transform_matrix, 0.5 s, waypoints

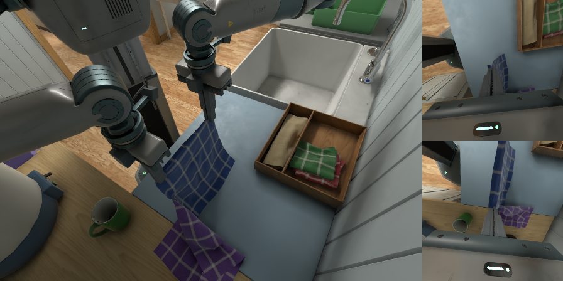R 511 -96 217, 1 1 -100, 92 39 1, 2. L 426 110 218, 1 0 -100, 92 38 1, 2. Base. Camera 802 -78 669, -54 25 -81, 55 83 -11
right matrix: -0.387 0.922 0.008 0.511 0.922 0.387 0.010 -0.096 0.006 0.012 -1.000 0.217; gripper: 0.002
left matrix: -0.384 0.923 0.013 0.426 0.923 0.384 -0.004 0.110 -0.008 0.010 -1.000 0.218; gripper: 0.002
base: 0.000 0.000 0.000

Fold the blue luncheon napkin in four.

right matrix: -0.381 0.924 0.000 0.438 0.924 0.381 0.005 -0.113 0.005 0.002 -1.000 0.254; gripper: 0.003
left matrix: -0.386 0.923 0.002 0.354 0.923 0.386 -0.003 0.093 -0.003 0.000 -1.000 0.255; gripper: 0.005
base: 0.000 0.000 -0.001
